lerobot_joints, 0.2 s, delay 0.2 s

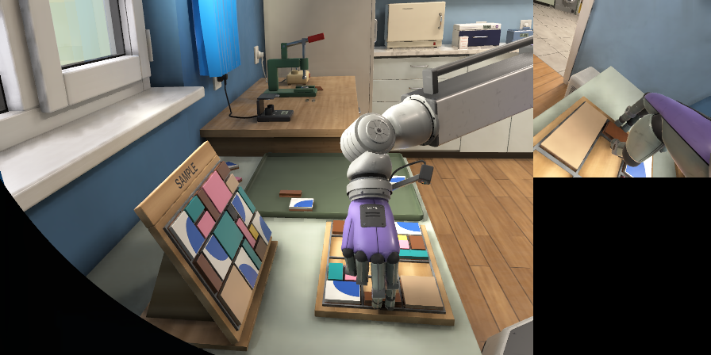R joints -31 81 269 35 -64 -66, 674 492 811, -3 1 -100, 6 100 1, 19, tips 14 30 122, 24 64 123, 6 64 123, -8 29 64, -17 31 57. Torso joints 630. Base. Camera 777 1093 1205, 9 -94 -33, -100 -8 -4
{"j1.pos": -30.6, "j2.pos": 80.9, "j3.pos": 269.4, "j4.pos": 35.2, "j5.pos": -63.6, "j6.pos": -66.4, "grip.pos": 21, "thumb_x.pos": 14.3, "thumb_y.pos": 29.7, "thumb_z.pos": 121.7, "index_x.pos": 23.5, "index_y.pos": 63.9, "index_z.pos": 122.9, "middle_x.pos": 5.7, "middle_y.pos": 63.7, "middle_z.pos": 122.6, "ring_x.pos": -7.5, "ring_y.pos": 28.7, "ring_z.pos": 64.1, "little_x.pos": -17.1, "little_y.pos": 30.8, "little_z.pos": 56.7, "t1.pos": 630.0, "forward.pos": 0.0, "left.pos": 0.0, "turn_left.pos": 0.0}

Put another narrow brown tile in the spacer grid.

{"j1.pos": -30.6, "j2.pos": 80.9, "j3.pos": 269.3, "j4.pos": 35.3, "j5.pos": -63.6, "j6.pos": -66.4, "grip.pos": 24, "thumb_x.pos": 14.5, "thumb_y.pos": 28.1, "thumb_z.pos": 121.8, "index_x.pos": 23.5, "index_y.pos": 66.0, "index_z.pos": 122.9, "middle_x.pos": 5.7, "middle_y.pos": 65.7, "middle_z.pos": 122.7, "ring_x.pos": -7.7, "ring_y.pos": 28.5, "ring_z.pos": 63.5, "little_x.pos": -16.6, "little_y.pos": 30.9, "little_z.pos": 57.4, "t1.pos": 630.0, "forward.pos": -0.2, "left.pos": -0.2, "turn_left.pos": 0.0}
